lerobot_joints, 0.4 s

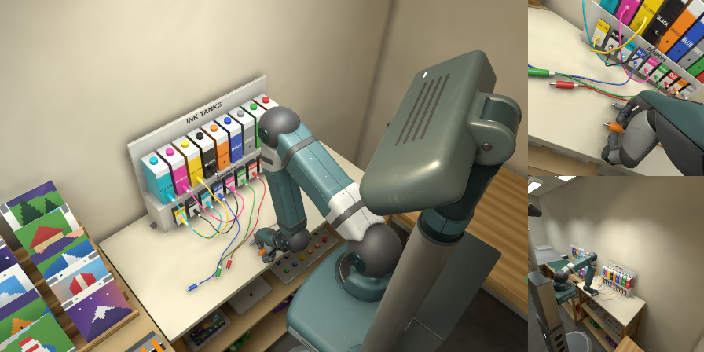R joints 8 63 138 -58 13, 407 -28 -5, 4 13 -99, 95 -32 0, 13, tips 16 28 106, 17 67 107, 7 44 74. Torso joints 788. Base. Camera -110 531 1197, 46 -50 -74, -73 -68 1
{"j1.pos": 8.3, "j2.pos": 62.7, "j3.pos": 138.0, "j4.pos": -58.3, "j5.pos": 13.3, "grip.pos": 13, "thumb_x.pos": 16.5, "thumb_y.pos": 27.6, "thumb_z.pos": 105.6, "index_x.pos": 17.4, "index_y.pos": 66.8, "index_z.pos": 107.2, "middle_x.pos": 6.6, "middle_y.pos": 43.8, "middle_z.pos": 74.2, "t1.pos": 788.0, "forward.pos": 0.0, "left.pos": 0.0, "turn_left.pos": 0.0}

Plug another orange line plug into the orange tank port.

{"j1.pos": 8.2, "j2.pos": 63.1, "j3.pos": 137.7, "j4.pos": -58.4, "j5.pos": 13.3, "grip.pos": 6, "thumb_x.pos": 17.5, "thumb_y.pos": 31.8, "thumb_z.pos": 106.7, "index_x.pos": 18.0, "index_y.pos": 60.5, "index_z.pos": 108.0, "middle_x.pos": 6.6, "middle_y.pos": 43.8, "middle_z.pos": 74.4, "t1.pos": 787.6, "forward.pos": 0.0, "left.pos": 0.0, "turn_left.pos": 0.0}
